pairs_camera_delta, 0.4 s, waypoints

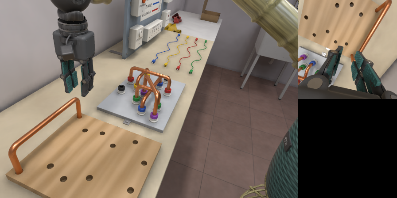R -191 -39 549, -12 81 58, -97 -21 10, 34. Camera 479, 12 -81 -58

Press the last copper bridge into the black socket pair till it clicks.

position x=-72 y=+41 z=-35 rotation rx=-0.8 ry=+7.4 rz=+5.6
